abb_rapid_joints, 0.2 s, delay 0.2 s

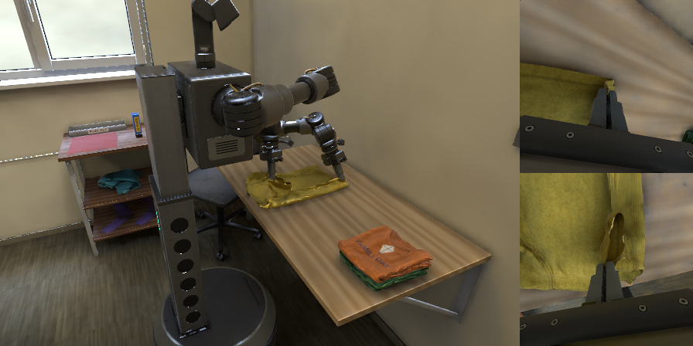R joints 95 -19 -115 115 -70 -1 39, 296 18 96, 0 -14 -99, 4 -99 14, 3. L joints 46 -2 -34 65 -71 -57 -67, 608 -37 47, 28 -35 -89, 4 -92 38, 3. Torso joints 720. Base. Camera -239 -1057 723, 36 81 -45, 91 -41 -1
T_ROB_R: MoveAbsJ [95.3,-18.7,-114.7,114.8,-69.6,-0.7,38.9], vmax, fine, tool0;
T_ROB_R: g_MoveTo 2.6;
T_ROB_L: MoveAbsJ [45.9,-2.4,-34.1,65.0,-70.7,-57.0,-67.3], vmax, fine, tool0;
T_ROB_L: g_MoveTo 3.0;
Set_torso [719.6];
Set_base [0.0,0.0,0.0];

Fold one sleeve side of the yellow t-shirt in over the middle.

T_ROB_R: MoveAbsJ [89.9,-23.2,-118.0,105.5,-70.1,-2.0,35.1], vmax, fine, tool0;
T_ROB_R: g_MoveTo 4.1;
T_ROB_L: MoveAbsJ [43.6,-0.4,-32.5,65.8,-68.3,-52.9,-71.3], vmax, fine, tool0;
T_ROB_L: g_MoveTo 0.0;
